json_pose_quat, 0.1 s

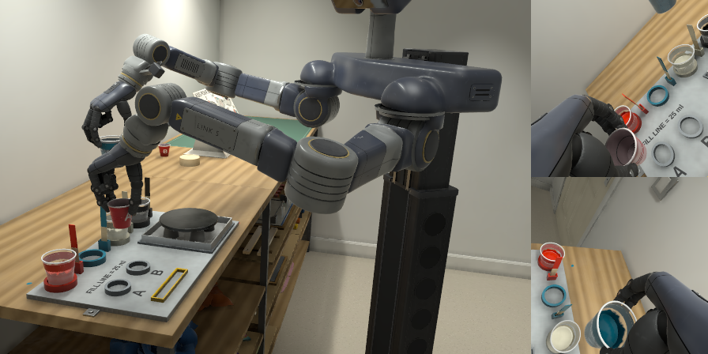R 617 -200 265, 0 0 -100, 96 27 0, 51, tips 14 12 124, 23 77 126, 6 78 125, -10 43 56, -22 42 51. L 611 79 199, 0 1 -100, -73 69 1, 36, tips 16 -19 124, 24 -70 125, 6 -70 125, -10 -42 56, -22 -42 51. Base. Camera 634 1010 538, -31 -91 -29, -95 31 4
{"right": {"position": [0.617, -0.200, 0.265], "rotation": [0.002, -0.605, -0.796, 0.000], "gripper": 0.051, "thumb": [0.014, 0.012, 0.124], "index": [0.023, 0.077, 0.126], "middle": [0.006, 0.078, 0.125], "ring": [-0.010, 0.043, 0.056], "little": [-0.022, 0.042, 0.051]}, "left": {"position": [0.611, 0.079, 0.199], "rotation": [0.005, -0.395, 0.919, 0.005], "gripper": 0.036, "thumb": [0.016, -0.019, 0.124], "index": [0.024, -0.070, 0.125], "middle": [0.006, -0.070, 0.125], "ring": [-0.010, -0.042, 0.056], "little": [-0.022, -0.042, 0.051]}, "base": [0.000, 0.000, 0.000]}

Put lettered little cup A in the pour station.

{"right": {"position": [0.639, -0.156, 0.266], "rotation": [-0.002, -0.602, -0.799, 0.000], "gripper": 0.036, "thumb": [0.016, 0.023, 0.123], "index": [0.024, 0.071, 0.124], "middle": [0.006, 0.073, 0.124], "little": [-0.021, 0.041, 0.051]}, "left": {"position": [0.623, 0.063, 0.200], "rotation": [0.007, -0.396, 0.918, 0.004], "gripper": 0.021, "thumb": [0.017, -0.030, 0.123], "index": [0.023, -0.065, 0.124], "middle": [0.006, -0.064, 0.123]}}
